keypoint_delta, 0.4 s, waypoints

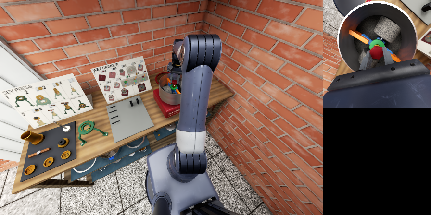R 91 508 587, -4 99 -11, -97 -1 26, 33. Base. Camera 757, 0 81 58, 100 0 0

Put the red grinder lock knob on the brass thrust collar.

R500502500468500508532500492
